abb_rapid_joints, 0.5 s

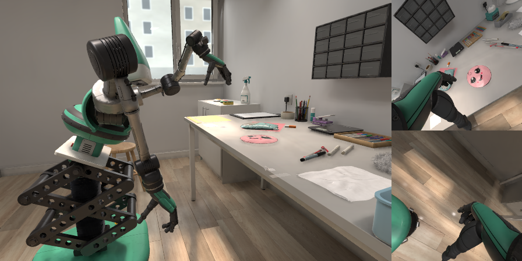R joints 17 127 -59 145 9 -21 100, 256 -365 544, -39 0 -92, 92 0 -39, 85, tips 15 -12 123, 18 105 124, 5 71 117, -13 78 120, -27 89 108. L joints 129 2 -55 75 55 -113 59, 593 -60 1012, 0 0 -100, -100 0 0, 96, tips 15 12 123, 21 -106 124, 4 -106 125, -13 -107 122, -28 -104 102. Torso joints 45. Camera 213 -1064 1009, 25 95 -20, 96 -26 -2
T_ROB_R: MoveAbsJ [17.1,127.1,-58.7,144.5,8.9,-20.8,100.1], vmax, fine, tool0;
T_ROB_R: g_MoveTo 85.1;
T_ROB_R: Set_thumb [15.0,-12.0,123.1];
T_ROB_R: Set_index [18.3,105.4,124.1];
T_ROB_R: Set_middle [4.6,70.7,116.5];
T_ROB_R: Set_ring [-12.7,78.3,120.0];
T_ROB_R: Set_little [-27.0,89.2,108.3];
T_ROB_L: MoveAbsJ [129.1,1.6,-55.0,75.2,55.5,-113.4,58.7], vmax, fine, tool0;
T_ROB_L: g_MoveTo 96.0;
T_ROB_L: Set_thumb [15.0,12.0,123.1];
T_ROB_L: Set_index [21.1,-105.6,124.2];
T_ROB_L: Set_middle [4.0,-106.2,125.3];
T_ROB_L: Set_ring [-12.6,-106.9,121.5];
T_ROB_L: Set_little [-28.2,-104.4,102.2];
Set_torso [44.7];

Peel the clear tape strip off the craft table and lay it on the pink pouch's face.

T_ROB_R: MoveAbsJ [17.0,127.0,-58.6,144.4,9.0,-20.8,100.1], vmax, fine, tool0;
T_ROB_R: g_MoveTo 71.3;
T_ROB_R: Set_thumb [14.9,-12.0,123.1];
T_ROB_R: Set_index [15.4,105.6,124.0];
T_ROB_R: Set_middle [6.5,43.5,74.5];
T_ROB_R: Set_ring [-10.3,39.9,66.9];
T_ROB_R: Set_little [-21.9,38.6,61.8];
T_ROB_L: MoveAbsJ [129.0,1.6,-55.0,75.2,55.4,-113.3,58.7], vmax, fine, tool0;
